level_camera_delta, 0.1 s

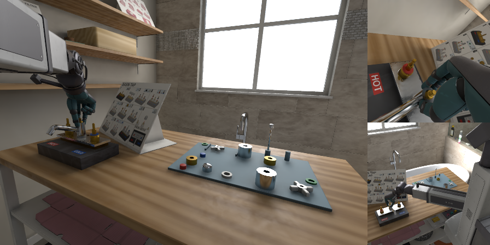R -379 155 635, -4 100 -1, -17 0 99, 19, tips 13 30 122, 23 62 123, 5 66 123, -7 29 64, -17 31 57. Base. Camera 273, 1 22 98, 100 -3 0

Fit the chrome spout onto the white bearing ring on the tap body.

R500501501500502500485t502515495i498493498m500492497r500500499l501500501 B500500500
